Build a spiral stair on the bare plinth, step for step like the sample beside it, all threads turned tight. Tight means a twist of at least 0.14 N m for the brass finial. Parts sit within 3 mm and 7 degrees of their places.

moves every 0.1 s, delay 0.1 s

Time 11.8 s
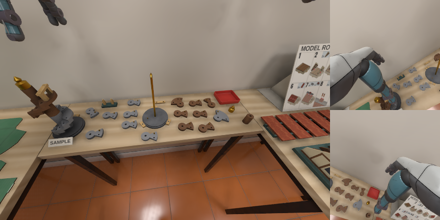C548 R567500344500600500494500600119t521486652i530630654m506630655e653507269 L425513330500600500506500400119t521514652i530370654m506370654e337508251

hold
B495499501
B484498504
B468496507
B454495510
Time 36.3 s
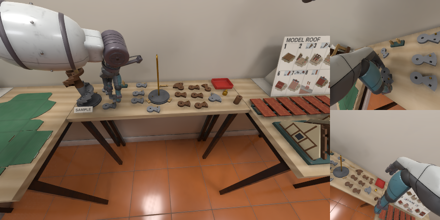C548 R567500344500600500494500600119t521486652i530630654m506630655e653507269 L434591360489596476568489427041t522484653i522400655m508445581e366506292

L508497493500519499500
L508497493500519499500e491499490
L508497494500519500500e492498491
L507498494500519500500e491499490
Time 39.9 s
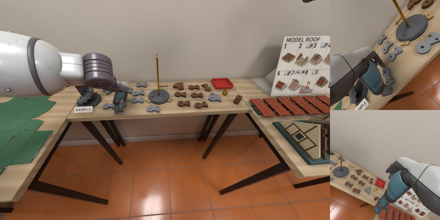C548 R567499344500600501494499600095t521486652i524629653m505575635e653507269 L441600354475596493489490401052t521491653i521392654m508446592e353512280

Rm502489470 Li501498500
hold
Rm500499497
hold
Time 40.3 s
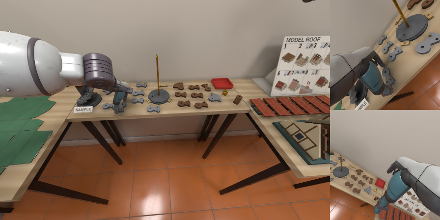C548 R567499344500600501494499600085t521486652i522629653m508554594e653507269 L441600354475596493489490401051t521491653i521392654m508446592e353512280

Rt500501500i499495501 L500502500i501499500
R496503501t500504501i499489502 L500497500499500500500
R490506501t500507501i500486502 L500490501500501499500
R478514502500499501500t500509501i500487501 L497478508500502495500i500501500
R466521503t500510500i500489500 L494468515500503490500i499502500e487493480
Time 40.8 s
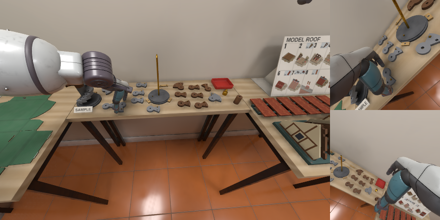C548 R564501344499600501494499600073t522492653i521616655m508554593e652507271 L441598354476597494488490401052t522491653i522391654m508446592e352512278

R458526505500499501500t500510500i500490500 L491465522500503486500
R455528506500498501500t500511500i500490494 L489467525500504484500
R454530507t499511500i501489488e484498523 L488468527500504483500
R455529506500499502500t500510498i502490484 L488469527500504482500
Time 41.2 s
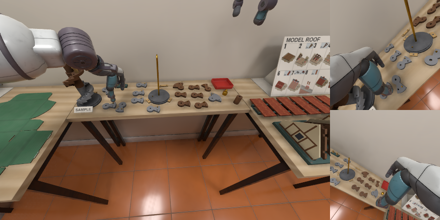C548 R546512346498600500492500600052t522505653i522601651m508554593e645506281 L438584363495600494481493402051t522491653i521393654m508446592e346512269

R455528506501499502500t501510492i503491486 L489469526500504483500
R455529506501498502500t502511484i501497492 L489470526500504484500e494506492
R456530506500498502500t502510482i501498497 L491475523500504486500e497503496
R456530506500498502500t501504490 L493482517500503488500
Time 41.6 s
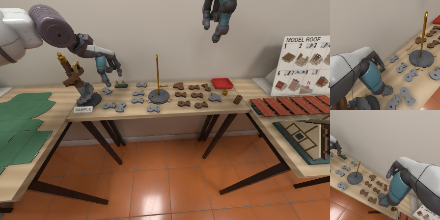C548 R527524349496600501490499599032t523520642i525591635m508554593e636507292 L435570374517598493473498404051t522491653i521393654m508446592e343513266

R457529506501497503500t500504495 L496488511500502492500
R457531505501496504500t500501502i500498500m500500499e478511523 L497494507500501495500
R459532505500495505500t500499501i499500500e479513521 L499495504500500497500
R460533505500494506500t501501499e482517519 L500498502
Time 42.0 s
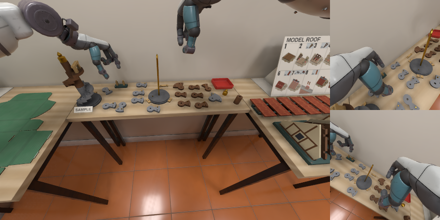C548 R508537351492600500485499599027t524524635i525590635m508554593e626511303 L434565379527596492470501404051t522491653i521393654m508446592e343515266

R461534506500493507500t500502499i500498500e485520517 L500499501
R462536506500492508500t500499499i500500501e486525515 L500501500
R463536506500491509500t500501499i500501500e488528513
R463537506500490510500i500501500e490531511
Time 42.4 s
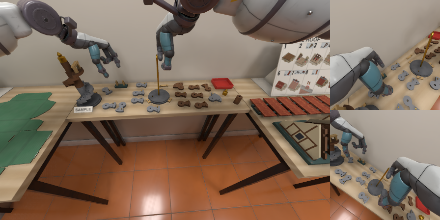C548 R491552354483599498475497597027t524524634i525590635m508554592e619521310 L434565379528596492471501404051t522491653i521393654m508446592e343515266

R464538506500490510500
R464538506499490510500
R464539506499490510500
R464538507498490511500
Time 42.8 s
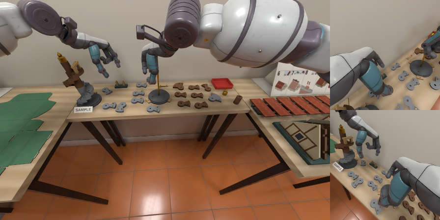C548 R475568356471596493461495592026t524526633i525590635m508554592e613535315 L434565379528596492471501404051t522491653i521393654m508446592e343515266

R464538506498489511500
R464538507498490510500e484533507
R464537507498490510500
R464536508497490509500
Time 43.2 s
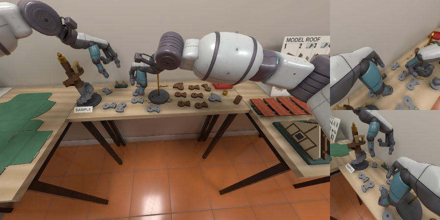C548 R459583359460590485449492585026t524526633i525590635m508554592e605548318 L434565379528596492471501404051t522491653i521393654m508446592e343515266

R469533507497492508500
R476526506498494507500
R484518504499496505500
R490510503499497504500
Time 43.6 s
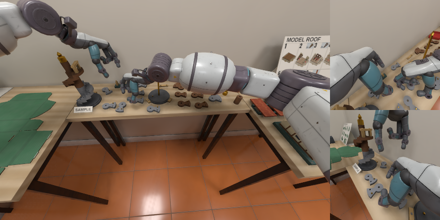C548 R446595361454585476440490579026t524526633i525590635m508554592e598558320 L434565379528596492471501404051t522491653i521393654m508446592e343515266

R494506501
R498503502
R499501501
hold
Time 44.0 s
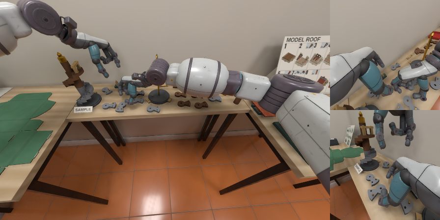C548 R444598361452584474439489578026t524526633i525590635m508554592e596560321 L434565379528596492471501404051t522491653i521393654m508446592e343515266

R500500500
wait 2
R498503498500499500500
R494508494
R491514491
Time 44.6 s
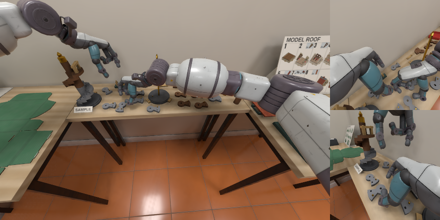C548 R443598361452584474438489578026t524526633i525590635m508554592e595561321 L434565379528596492471501404051t522491653i521393654m508446592e343515266

R490518491
R493517494
R497512497e499505499
R500508499e501502499
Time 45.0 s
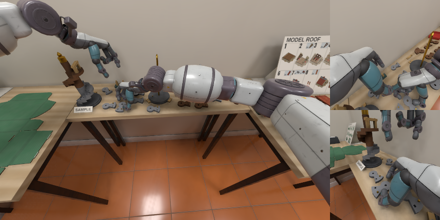C548 R440605358452584474438489578026t525526633i525590635m508554592e593564321 L434565379528596492471501404051t522491653i521393654m508446592e343515266

Re501502499
hold
R499505500t498497501
hold
Rt497497502
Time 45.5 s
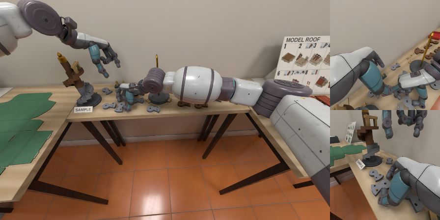C548 R440605358452584474438489578025t526527632i525590635m508554592e593564321 L434565379528596492471501404051t522491653i521393654m508446592e343515266

hold
R500503500501500499500
R500500499502499496500t497497503
R499498499504498492500t496496502
R499498498506497488500
